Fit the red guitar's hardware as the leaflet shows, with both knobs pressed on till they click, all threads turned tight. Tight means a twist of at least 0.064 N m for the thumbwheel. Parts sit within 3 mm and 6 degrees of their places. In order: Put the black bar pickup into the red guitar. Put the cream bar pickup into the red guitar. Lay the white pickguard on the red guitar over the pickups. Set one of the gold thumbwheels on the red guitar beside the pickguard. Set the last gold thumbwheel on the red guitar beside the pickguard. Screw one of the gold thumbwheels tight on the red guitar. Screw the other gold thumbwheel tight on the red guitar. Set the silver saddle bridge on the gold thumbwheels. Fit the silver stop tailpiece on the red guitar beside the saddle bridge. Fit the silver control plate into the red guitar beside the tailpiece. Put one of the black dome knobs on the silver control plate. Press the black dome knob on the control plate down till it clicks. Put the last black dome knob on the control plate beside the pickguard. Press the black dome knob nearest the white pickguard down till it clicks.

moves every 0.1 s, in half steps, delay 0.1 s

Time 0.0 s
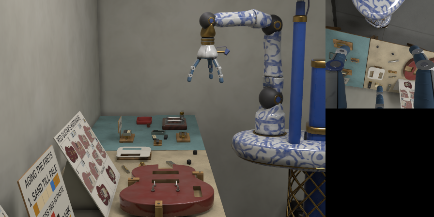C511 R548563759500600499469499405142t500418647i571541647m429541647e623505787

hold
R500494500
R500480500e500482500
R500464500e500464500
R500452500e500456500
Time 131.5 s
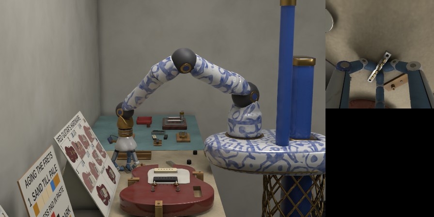C511 R460650705500600500593500535015t500483632i512508631m488508631e518536680

R503456495501498498500t500504499
R511442481501492498500
R520432460500482500500
R531438436500472500500
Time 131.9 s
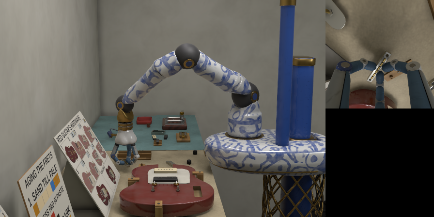C511 R461641703500600500593500538014t500483632i512508631m488507631e522531679

R542452415500464500500
R549470403500458500500
R552484398499454497500
R552492398499454497500e548488467
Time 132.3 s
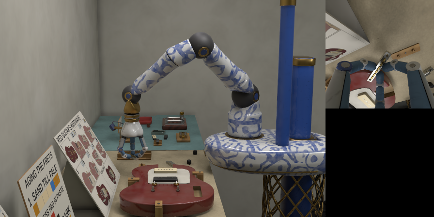C511 R469631686499600500580500560014t500483633i512508631m488507631e535521674

R550496396500454500500
R553500396500454500500
R553500396498454499500
R551500395498454499500
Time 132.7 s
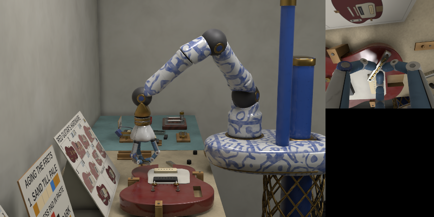C511 R481630664500600501555500584014t500483633i512508631m488507631e545519667

R552498398498454499500
R551498399498456499500
R547500409500460500500t500504497i499497499m501497499
R540500419500464500500
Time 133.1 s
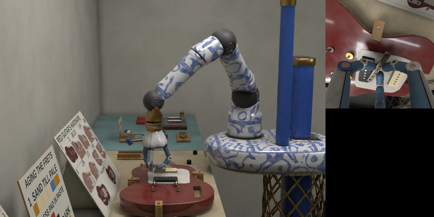C511 R492630641500600500524500597014t500483633i512508631m488507631e553519663

R533500433498472499500
R523502455498480499500
R514504476498488499500
R507502490
